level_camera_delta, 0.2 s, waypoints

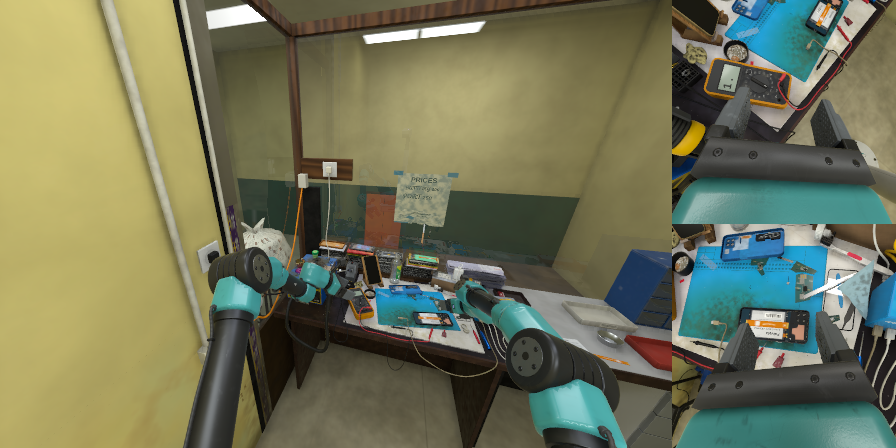R 482 651 748, -11 61 79, 99 -1 14, 71. L 50 615 796, 78 57 24, 29 1 -96, 76. Camera 780, 0 37 93, 100 0 0

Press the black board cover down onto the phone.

R499498498499499500522
